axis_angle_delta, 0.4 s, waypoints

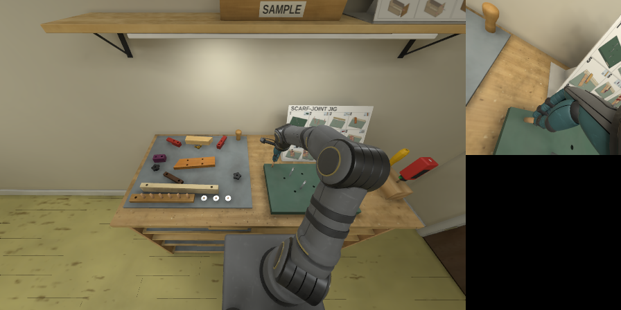R 514 -52 948, -24 14 -96, 83 -48 -28, 0, tips 13 35 104, 20 42 105, 5 41 105. Base. Head 0 49. Camera 18 159 1543, 66 0 -75, 0 -100 0

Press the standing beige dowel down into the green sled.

position: 0.1 0.1 -1.4; thumb: 0.1 1.3 -0.5; index: -0.2 -0.6 -0.2; middle: 0.0 -0.6 -0.3
base: 0.0 0.0 0.0
